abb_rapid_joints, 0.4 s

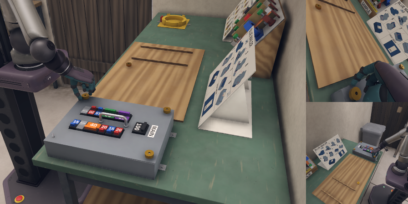R joints 61 14 22 127 48 43 -118, 364 -117 87, 0 0 -100, 77 64 0, 15, tips 7 26 124, 25 67 125, 7 45 70, -10 42 62, -21 41 56. Torso joints 671. Base. Camera 844 -919 672, -21 80 -56, 96 26 1
MoveAbsJ [61.4,14.4,21.6,127.4,48.4,43.5,-117.6], vmax, fine, tool0;
g_MoveTo 14.8;
Set_thumb [7.0,26.0,123.8];
Set_index [25.0,66.9,125.2];
Set_middle [6.6,44.8,69.9];
Set_ring [-10.1,42.2,61.8];
Set_little [-21.4,40.5,55.5];
Set_torso [670.7];
Set_base [0.0,0.0,0.0];

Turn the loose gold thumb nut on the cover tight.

g_MoveTo 0.0;
Set_thumb [11.5,47.5,121.4];
Set_index [23.3,45.3,120.1];
Set_middle [6.6,44.7,69.9];
Set_ring [-10.2,42.2,62.0];
Set_little [-21.4,40.6,55.1];
Set_base [0.0,-0.1,0.0];
